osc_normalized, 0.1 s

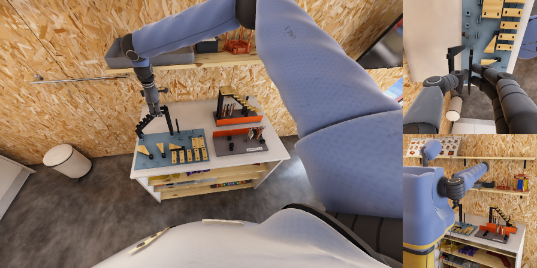R 775 146 269, 4 0 -100, -100 2 -4, 0, tips 0 -11 176, 15 11 178, -15 11 177. Head -9 52. Camera 133 -13 840, 61 -9 -79, -15 -99 0

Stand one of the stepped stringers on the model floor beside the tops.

[-0.002, 0.002, 0.059, 0.000, 0.000, 0.000, 1.00, 0.000, 0.000, 0.000, 0.000, 0.000, 0.000, 0.000, 0.000, 0.000, 0.000, 0.000]
